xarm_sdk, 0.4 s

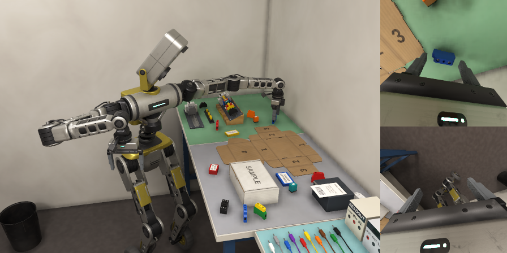R 311 -301 175, 0 0 -100, -67 -74 0, 110. L 229 769 46, -1 0 -100, -41 91 0, 78. Base. Camera 1369 -790 896, -71 55 -44, 63 78 -4
right.set_servo_cartesian([310.9, -301.2, 174.9, -179.9, 0.0, -42.4])
right.set_gripper_position(850)
left.set_servo_cartesian([229.2, 769.3, 45.6, 179.9, -0.4, -156.0])
left.set_gripper_position(600)
base.move(0.0, 0.0, 0.0)

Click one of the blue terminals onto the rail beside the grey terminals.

right.set_servo_cartesian([310.9, -301.3, 174.8, -179.9, 0.0, -42.4])
left.set_servo_cartesian([229.9, 768.7, 20.6, 179.9, -0.3, -156.0])
